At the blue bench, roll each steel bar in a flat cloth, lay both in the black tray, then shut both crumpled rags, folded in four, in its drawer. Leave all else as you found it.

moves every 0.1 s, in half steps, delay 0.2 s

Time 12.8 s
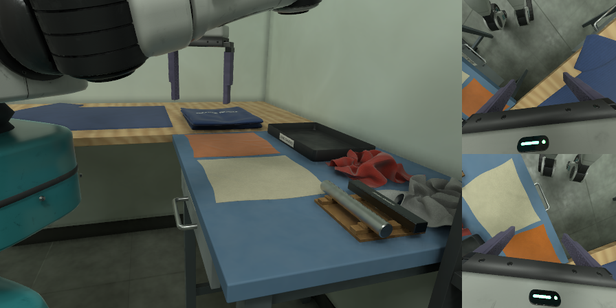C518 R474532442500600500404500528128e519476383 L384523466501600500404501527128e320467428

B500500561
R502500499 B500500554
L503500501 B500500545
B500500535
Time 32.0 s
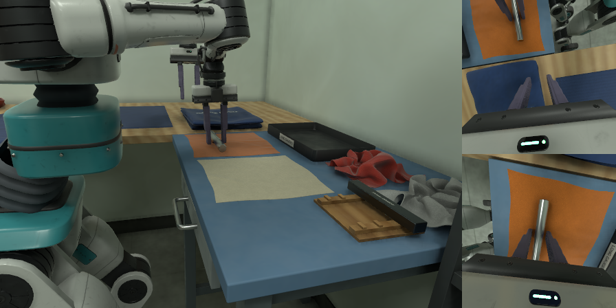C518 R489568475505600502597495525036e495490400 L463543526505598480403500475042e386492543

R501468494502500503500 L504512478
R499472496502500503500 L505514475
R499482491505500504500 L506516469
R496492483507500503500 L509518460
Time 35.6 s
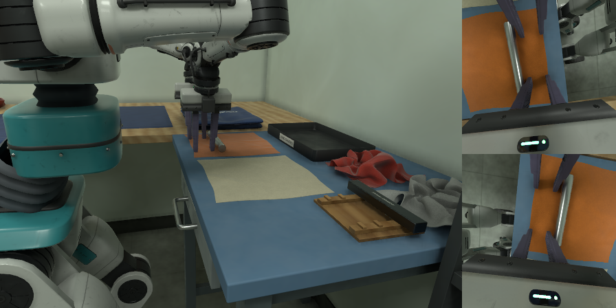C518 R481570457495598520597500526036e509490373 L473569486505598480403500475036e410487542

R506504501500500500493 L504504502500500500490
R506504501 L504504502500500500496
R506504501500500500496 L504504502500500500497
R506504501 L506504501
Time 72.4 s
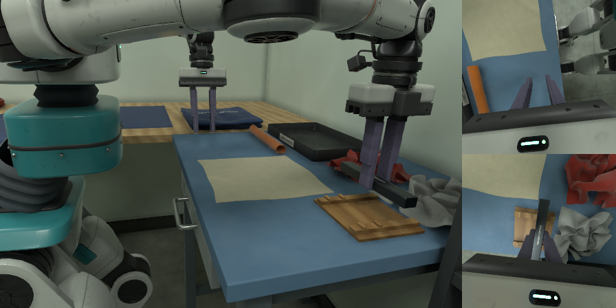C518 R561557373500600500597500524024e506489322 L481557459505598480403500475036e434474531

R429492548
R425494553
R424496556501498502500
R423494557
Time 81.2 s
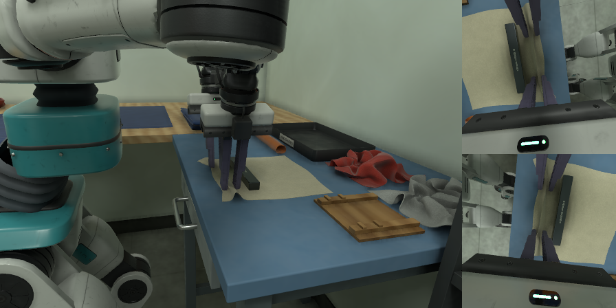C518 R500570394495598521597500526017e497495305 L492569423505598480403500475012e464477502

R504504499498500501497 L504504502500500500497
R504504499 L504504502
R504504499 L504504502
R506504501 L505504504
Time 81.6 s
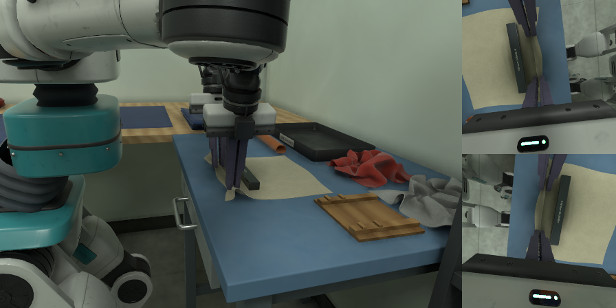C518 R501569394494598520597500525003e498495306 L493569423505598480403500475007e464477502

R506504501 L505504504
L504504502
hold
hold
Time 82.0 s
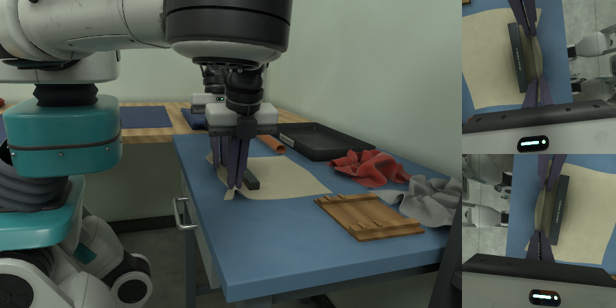C518 R502569394494598520597500526003e498495306 L494569424505598480403500475007e464477502

R503502498 L501502502
R503498498 L504498502
R504496499 L504494502
R504494499 L504492502
R506490501 L505490504
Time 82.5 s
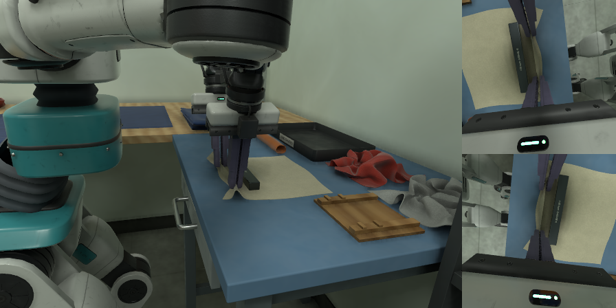C518 R502569394494598520597500526002e498494306 L495569424505598480403500475006e464477502

R506488501 L505490504
R504490499 L504490502
R504490499 L506490501
R507490500 L507490503
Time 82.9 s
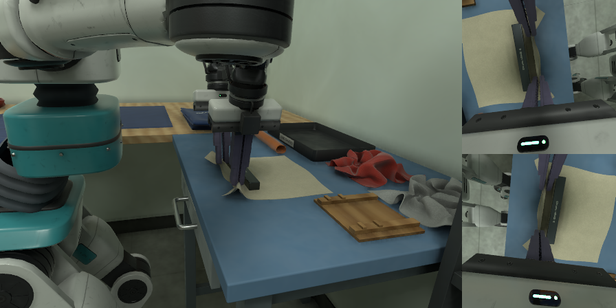C518 R503567395494598520597500526002e498494307 L495567424505598480403500475006e463476503

R508490502 L507490503
R510492501e501492502 L509492503
R511494502e502492503 L511496505
R514498503e503496505 L512498504
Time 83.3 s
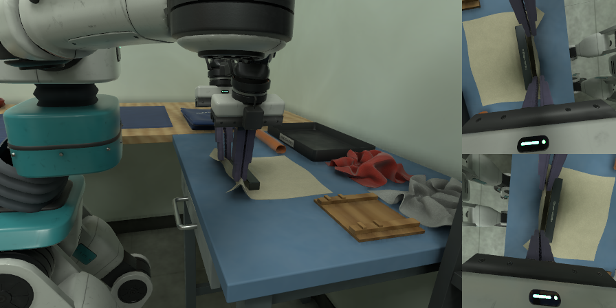C518 R505565395494598520597500526002e498493307 L497565425505598480403500475006e463476503

R517498503e503494505 L515498504
R517500503e504500507 L515500504
R517502503e504502507 L516502506
R514502503 L515502504
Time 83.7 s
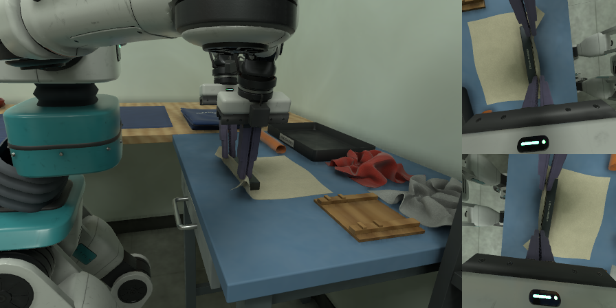C518 R508564396494598520597500526002e499492308 L500564425505598480403500475006e463477503

R511502502 L512502504
R508502502
hold
L501500502
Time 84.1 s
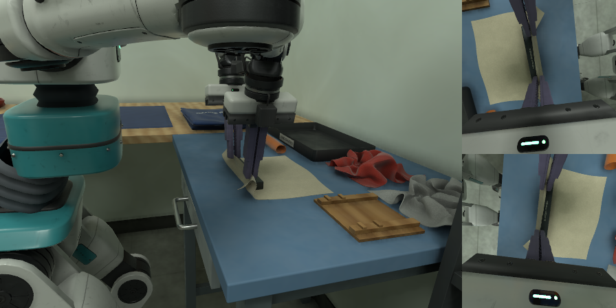C518 R511564396494598520597501526002e500492309 L503564426505598480403500475006e464478502

hold
hold
R502500499500500500506 L504500502
R504500499500500500516 L504500502500500500512
R507500500 L506502501
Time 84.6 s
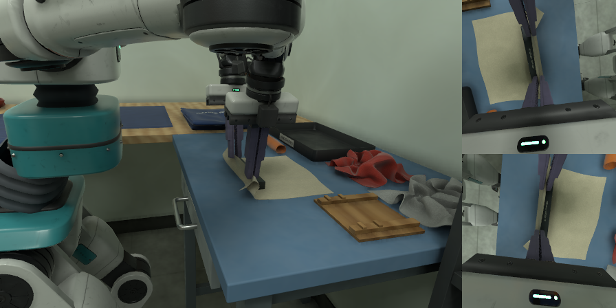C518 R511564396494598520597501526002e500492309 L503564426505598480403500475006e464478502

R508500502499500498522 L507502503500500500518
R508500502 L508500504
R509500503500500500504 L508498502
R509500503 L510500501
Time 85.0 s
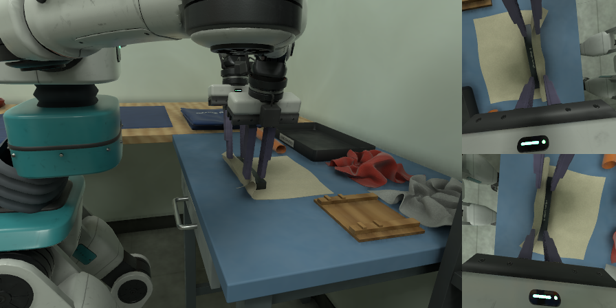C518 R513564397495598520597500526024e500492310 L505564427505598480403500475024e464478502

R509500503 L510502501
R512500504 L512500504
R512500504 L514500503500500500503
R515500504 L514500503
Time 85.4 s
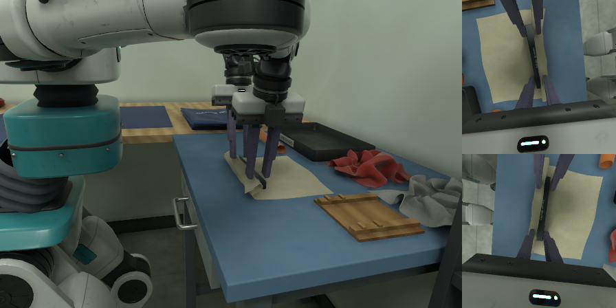C518 R515564397494598520597500526025e501492311 L507564427505598480403500475024e464479502

R515500504 L515502504
R515500504 L515502504
R515500504502500499503 L515500504
R514500503 L514500503
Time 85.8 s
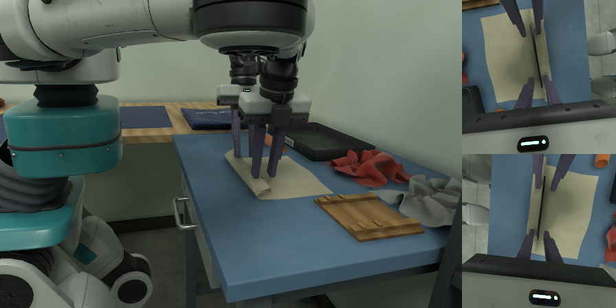C518 R518564398494598520597500526025e502492313 L510565428505598480403499475027e465480501

R512500504 L511500502
R509502503 L508500502
R508502502 L508500502
hold
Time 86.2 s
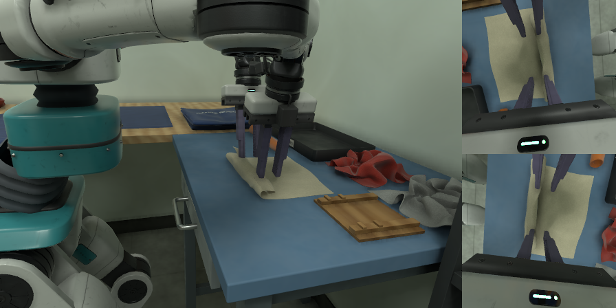C518 R521564399495598521597500526025e502493313 L512564429505598480403499475027e466481501

hold
hold
hold
hold
R498494501497500499503 L498494511e494488506
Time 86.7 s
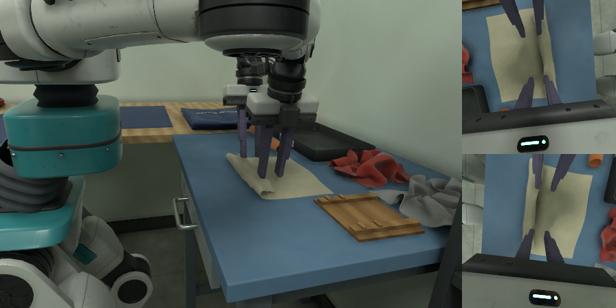C518 R521565399495598521597500526028e502493314 L513564429505598480403500475027e466481501

R497488502497500499508 L496488519
R495488503 L493484526
R493490504497500499510 L491484530
R490494509494500499500 L490486536
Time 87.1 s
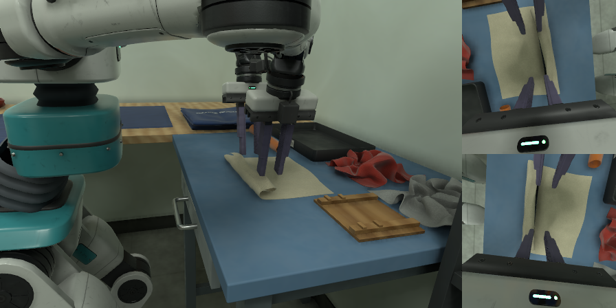C518 R520563399495598519597500526037e503491314 L512562432505598480403500475027e464479503

R487498513493500497503 L489488541
R483502518492500498500 L488490547500500500500
R480502523489500498500 L487490552497500499500
R479502529488500496500 L486492555
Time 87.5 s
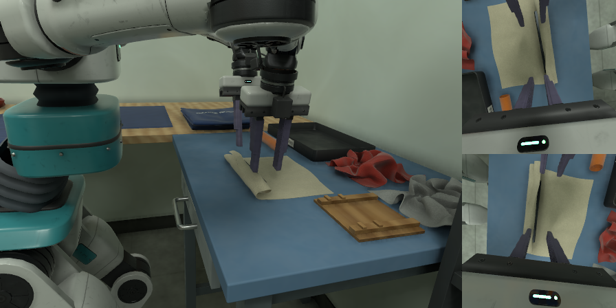C518 R518562402496599515597500526041e505490319 L510559441505598480403500475027e459477511

R477502530488500496504 L485492553
R479504529488500496500 L488492549498500501500
R480504528489500498500 L487494545497500499500
R483502521492500498500 L490496538
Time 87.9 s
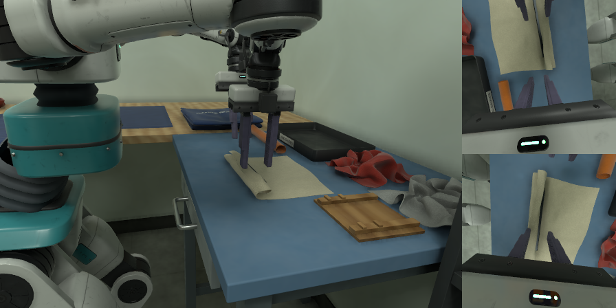C518 R512563409499600504597500526045e509488330 L507557454506597477403500475027e451478520

R487500516494500499500e505490533 L492496527
R494500509496500498500e503492522 L496498515
Re500492507
hold
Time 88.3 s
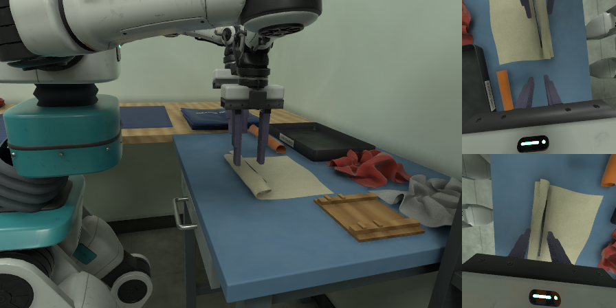C518 R510563412500600500597500525045e510486338 L505557459506597477403500475027e446479524

hold
R499506498501500502503
R497512499
R497518499
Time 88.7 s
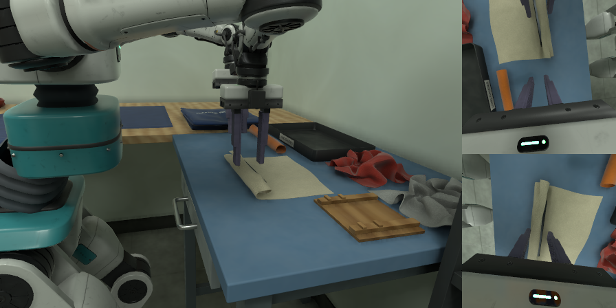C518 R510563412500600500597500525045e510486337 L505557459506597477403500475027e446479524

R497518499500500500505
R497516499
R497512499
hold
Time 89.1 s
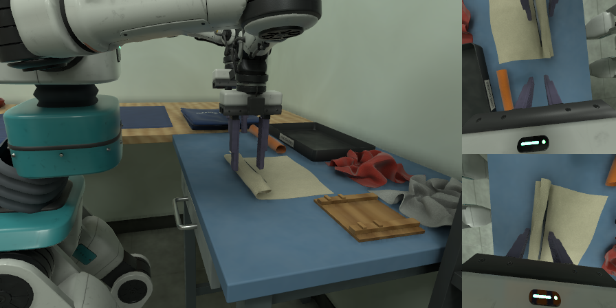C518 R510567412500600500597500525050e511488338 L505557459506597477403500475027e446479524

hold
hold
R503500501500500500496
hold
hold
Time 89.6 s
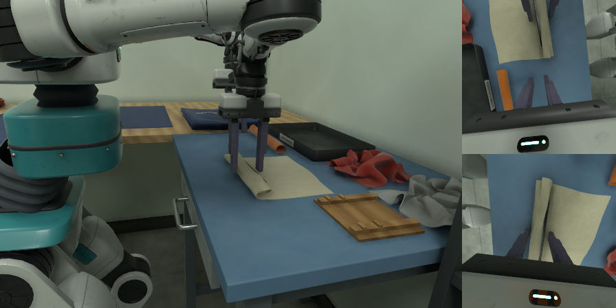C518 R510568412500600500597500525050e511488338 L505557459506597477403500475027e446479524

hold
hold
hold
R500500500500500500493
hold
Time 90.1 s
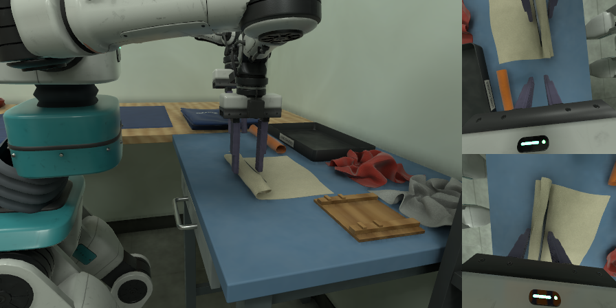C518 R510568412500600500597500525046e511488338 L505557459506597477403500475027e446479524

R503500501500500500491
hold
hold
hold
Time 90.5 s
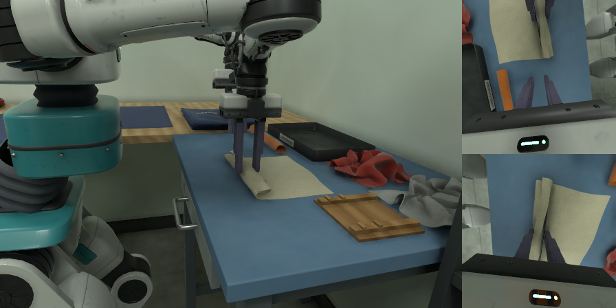C518 R510568412500600500597500525030e511488338 L505557459506597477403500475027e446479524

R500500500500500500470
hold
hold
hold
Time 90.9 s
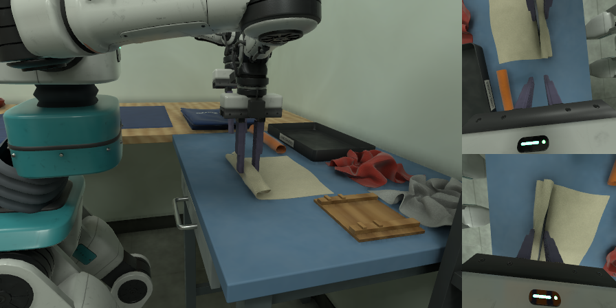C518 R510568412500600500597500526025e511488338 L505557459506597477403500475027e446479524

hold
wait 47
R503500501499500506500
R503498501496500512500
R501498502495500518500
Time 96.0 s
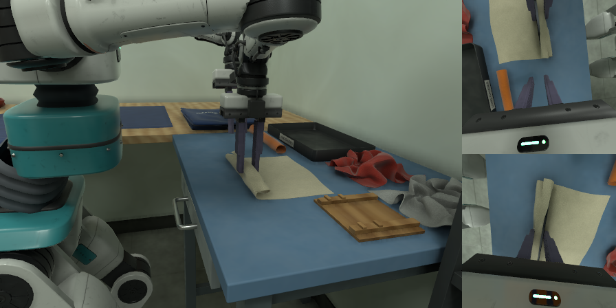C518 R510568412499600500597501526025e511488338 L505557459506597477403500475027e446479524

R501498502495500521500
R501498502494500523500
R503498501494500523500
R503498501492500524500
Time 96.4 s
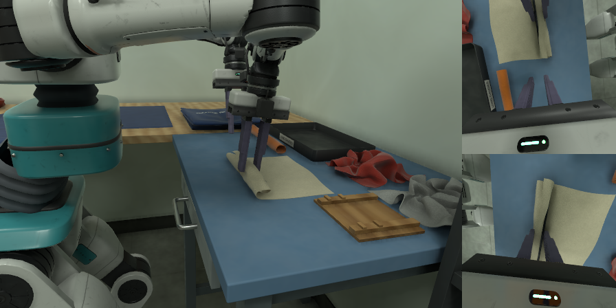C518 R511567412485599496595516525025e511491342 L505557459506597477403500475027e446479524

R504498502493500526500
R504498502492500527500
R506498501491500530500
R506498501492500532500
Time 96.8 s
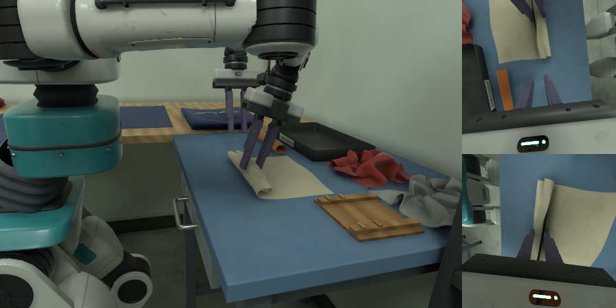C518 R511567412462592490589539523025e512495349 L505557459506597477403500475027e446479524

R506498501491500530500
R503498501492500527500
R501498502495500521500
R501498502498500511500
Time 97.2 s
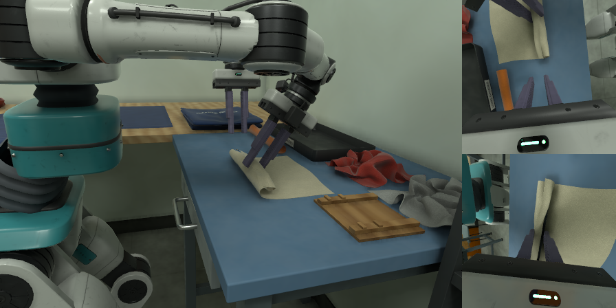C518 R512566413444581485579558521025e512501360 L505557459506597477403500475027e446479524

hold
hold
hold
hold
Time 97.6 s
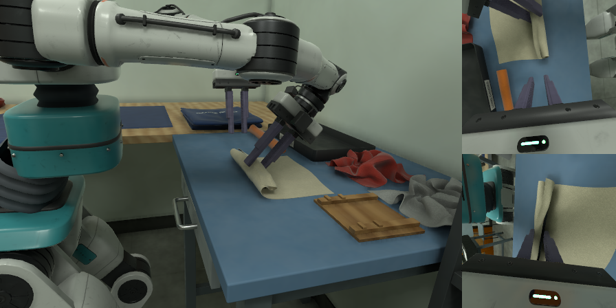C518 R512566413438577484574564520025e511502363 L505557459506597477403500475027e446479524

R502500499501500497510
R504500499500500493506
R506500501502500489500
R508502502504500488505
R508504502504500485500
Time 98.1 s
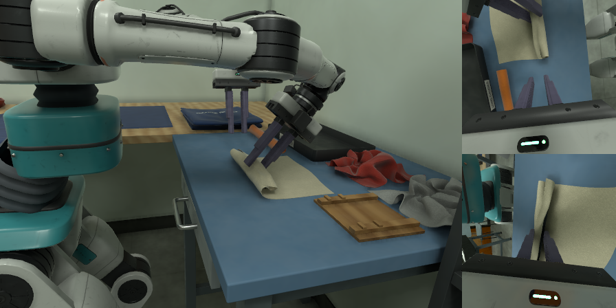C518 R513566413441579484577561520035e512501361 L505557459506597477403500475027e446479524

R508502502503500483504
R508498502505500482500 L500498500
R511500502507500481504
R511498502505502479500
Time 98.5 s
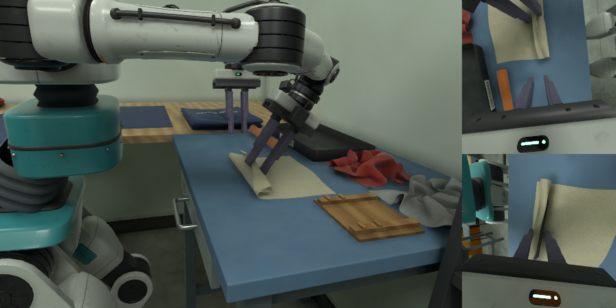C518 R514566413451586487583551522039e512498356 L505557459506597477403500475027e446479524

R512496504505502479504
R511496505507500478500
R511496505507500478504e499476477
R512494504506500477500
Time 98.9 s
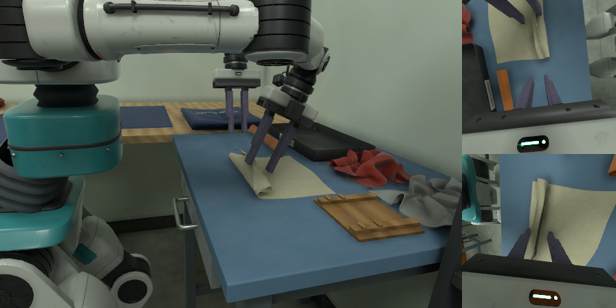C518 R517566414464593491590537523046e512494350 L505557459506597477403500475027e446479524

R514494503506500477503
R512496504507500478500
R511496502505500479503
R509496503503500483500
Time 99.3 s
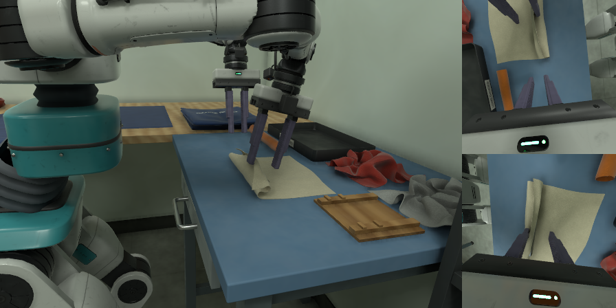C518 R519565415481598495595519525053e512489345 L505557459506597477403500475027e446479524

R508496502504500488500
R506498501503500493500
hold
hold
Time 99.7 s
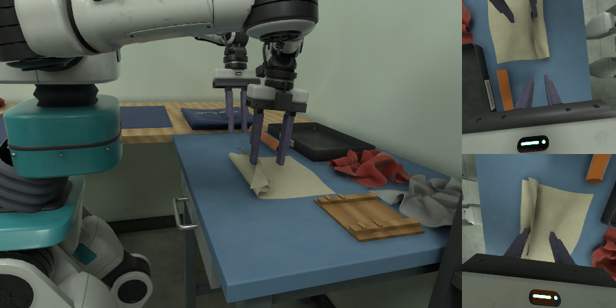C518 R521564415493600498597507525056e511487343 L505557459506597477403500475027e446479524

hold
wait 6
R503502501501500497500
R507502500501500494500
R512502499503500493500
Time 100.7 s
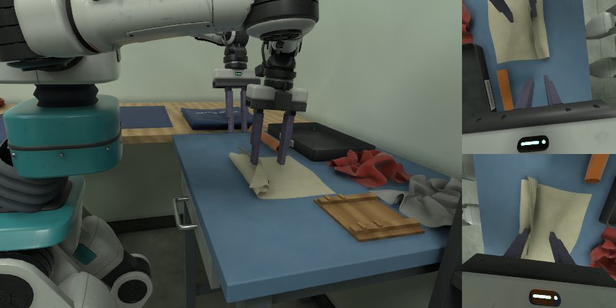C518 R522564415494600499597506525056e511487343 L505557459506597477403500475027e446479524

R514504500503500493500
R514504500501500494500
R512504499499500496500
R512506497
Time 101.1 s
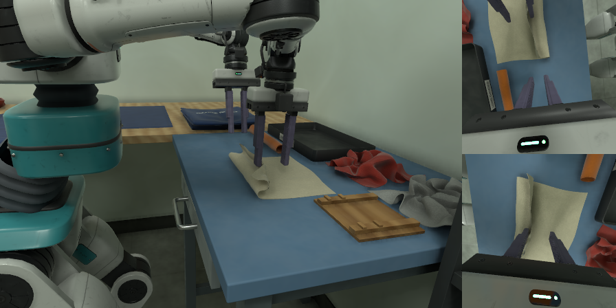C518 R524565415498600500597501525056e511487342 L505557459506597477403500475027e446479524

R514506495
R514506493
R515506490
R513506487
